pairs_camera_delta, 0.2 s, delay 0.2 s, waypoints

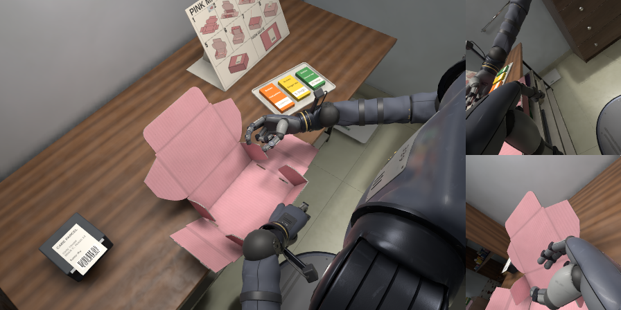R 68 -33 916, -60 70 -38, -78 -44 44, 38, tips 15 20 124, 24 73 125, 6 73 125, -10 40 66, -21 39 60. L 154 195 847, 13 44 89, -60 75 -28, 95, tips 15 9 124, 23 -101 126, 7 -102 126, -10 -41 66, -21 -39 59. Base. Camera 1648, -2 -56 -83

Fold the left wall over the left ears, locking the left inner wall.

R: position x=+2 y=+5 z=+10 rotation rx=+0.1 ry=+0.0 rz=+0.0 grip=-1 thumb thumb_x=+0 thumb_y=+0 thumb_z=+0 index index_x=+0 index_y=+0 index_z=+0 middle middle_x=+0 middle_y=+0 middle_z=+0 ring ring_x=+0 ring_y=+0 ring_z=+0 little little_x=+0 little_y=+0 little_z=+0 | L: position x=+0 y=+0 z=+0 rotation rx=+0.2 ry=-0.2 rz=-0.7 grip=+1 thumb thumb_x=+0 thumb_y=+0 thumb_z=-1 index index_x=+0 index_y=-2 index_z=-1 middle middle_x=+0 middle_y=+0 middle_z=+0 ring ring_x=+0 ring_y=+0 ring_z=+0 little little_x=+1 little_y=+0 little_z=-1 | base forward=+0 left=+0 turn_left=+0.0
